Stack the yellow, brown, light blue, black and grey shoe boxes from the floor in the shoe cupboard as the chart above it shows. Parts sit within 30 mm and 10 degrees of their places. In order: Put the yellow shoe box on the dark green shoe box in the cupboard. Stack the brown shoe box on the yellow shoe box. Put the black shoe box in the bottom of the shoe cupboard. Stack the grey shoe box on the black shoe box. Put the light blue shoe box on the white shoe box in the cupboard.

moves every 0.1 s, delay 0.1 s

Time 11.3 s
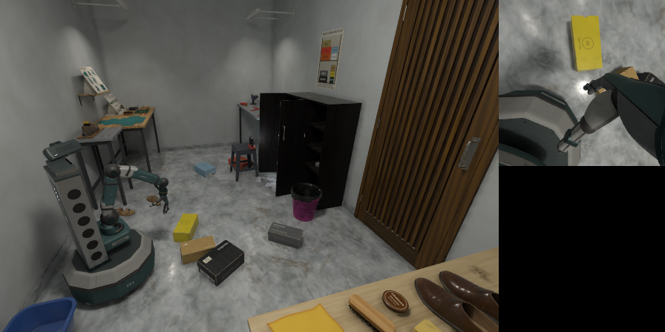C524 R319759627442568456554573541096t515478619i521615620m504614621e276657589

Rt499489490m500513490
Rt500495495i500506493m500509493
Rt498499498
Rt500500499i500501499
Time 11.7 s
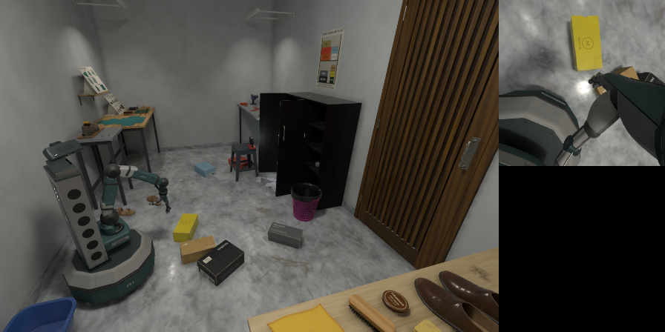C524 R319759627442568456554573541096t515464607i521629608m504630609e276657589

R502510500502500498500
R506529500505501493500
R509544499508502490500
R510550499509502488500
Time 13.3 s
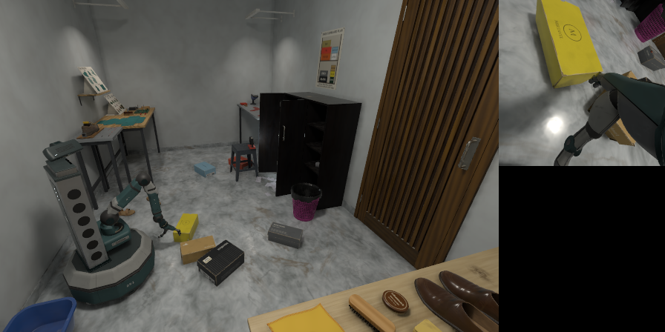C524 R332833628480597487581524553096t515464606i521630607m504631608e315688612

R500542500
R500542501
R501535507501499499500
R502520517501496498500
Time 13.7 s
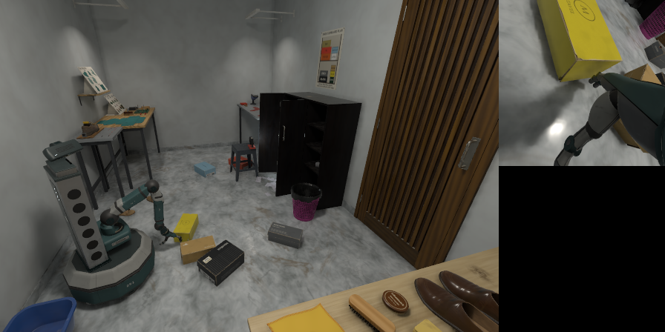C524 R332849628480597487581524553096t515464606i521630607m504631608e322701617

R503508525502494497500
R503504529503494496500
R503503531503494496500
R503502530503494497500i501501499
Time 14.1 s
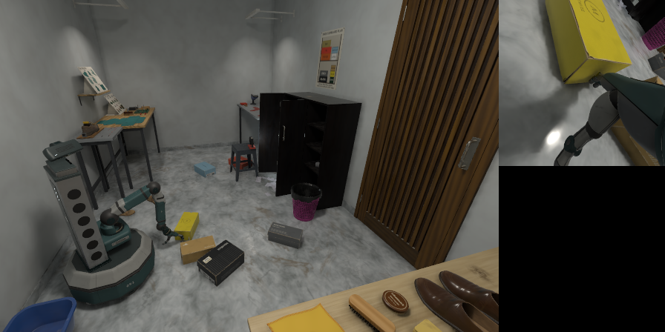C524 R334853639486598489578518560096t515464606i520629608m504631608e321708623

R503502530503494497500
R503503530503494497500
R502503530503495496500
R502503530504495497500i501502499
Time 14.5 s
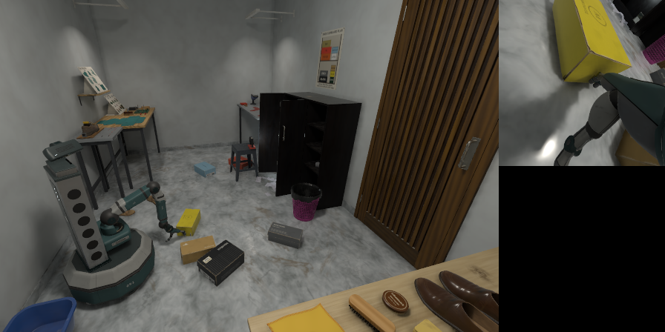C524 R336855652491599491573513567096t515464606i521629607m504631608e318710629

R503503530503495497500
R503502530503495497500i502501499
R503501530503496498500
R503501530502496499500
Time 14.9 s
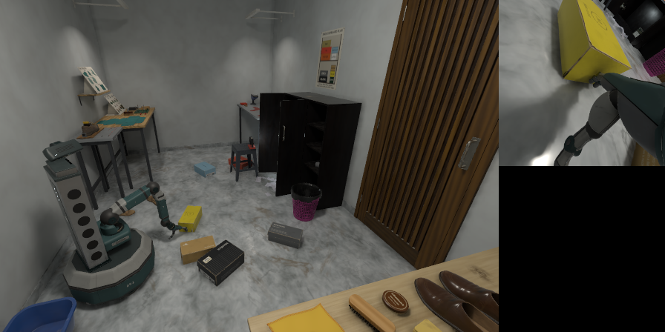C524 R337856664496600495568506573096t515464606i521630607m504631608e315714634

R503500530501496499500
R503500531500496500500
R504500531500496500500i500501500
R503500530501497500500
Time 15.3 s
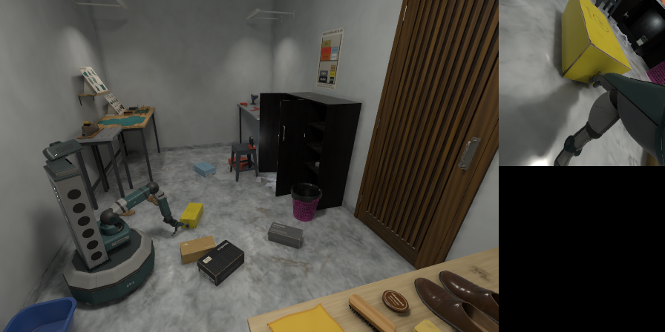C524 R339856678496600495564506577096t515464606i522630607m504631608e311716638

R502494521501498500500
R500484504
R498471492500500500500i500501499
R498459491500501500500i499500500
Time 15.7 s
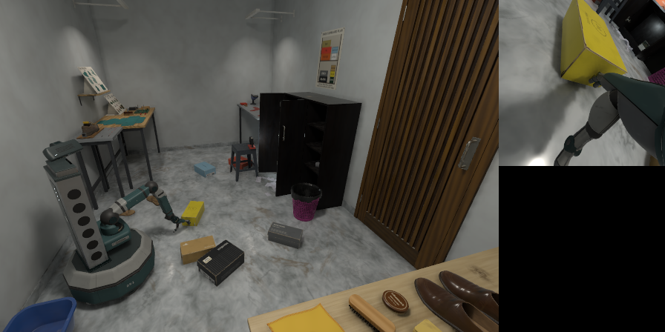C524 R340851683497600496562505578096t515464606i522630607m504631608e309715640

R499452495
R500449497
R500452498
R500457499
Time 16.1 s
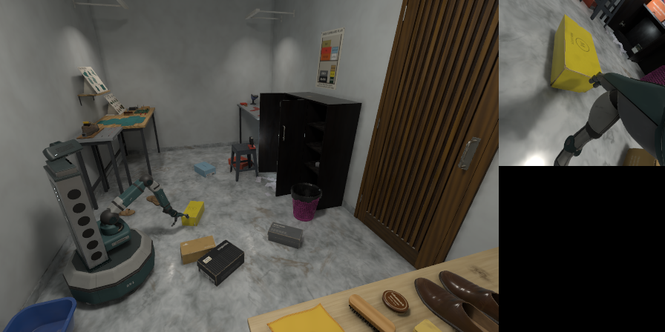C524 R339831681497600496563505578096t515464606i521630607m504631608e305698633

R500467500
R500478500
R500487500
R500494500
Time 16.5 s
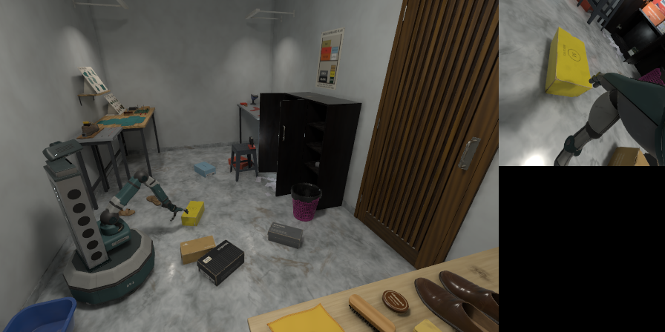C524 R339818681497600496563505577096t515464606i521630607m504631608e300686627

R500497500
hold
hold
hold
R502500503503507503500t500501501i500498501m500499500
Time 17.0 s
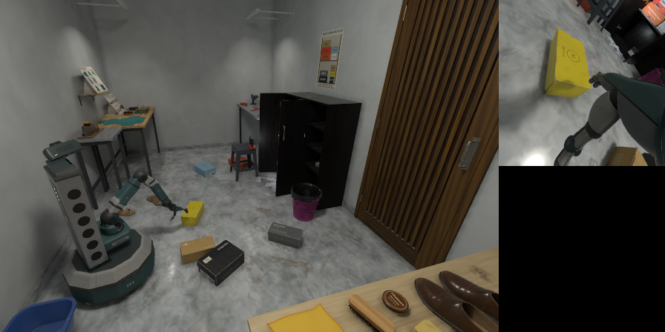C524 R339817681497600496563505577096t515464606i521630607m504631608e300685626

R503500505506513506500t500506504i500494503m500497501
R504501505507516508500t500503502i500497502m500498501
R504501505507516508500t500510507i500493504m500496502
R504501506507516508500t500501503i500499503m500497504
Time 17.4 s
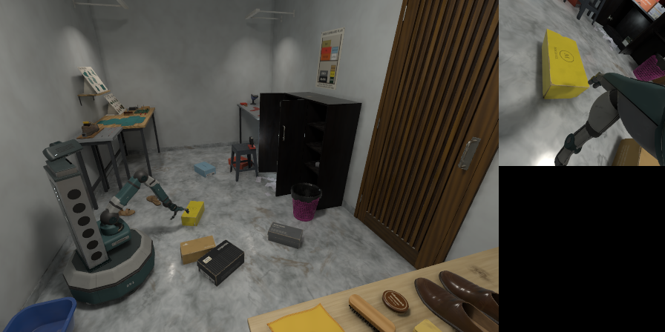C524 R340817683489599504574506567096t515468609i521626609m504628609e301686627

R504500506507516507500t500500502i500499503m500497504
R504501505508515507500t500499501i500499502m500497504
R504501505507515507500t500504502i500495502m500498501
R503501505507515508500t500515507i500488505m500494502
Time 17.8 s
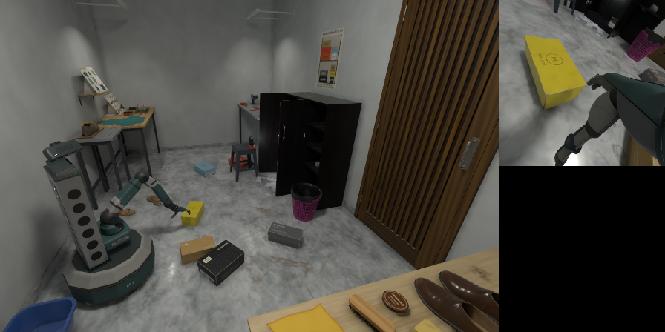C524 R341817686481596518587508549096t515470613i521624613m504625613e302687627

R503501505508516508500t500502501i500496503m500495504
R503501505508516508500t500499499
R504501505507515508500t500496498i500501501m500497503
R503501506507515507500t500500501m500497502
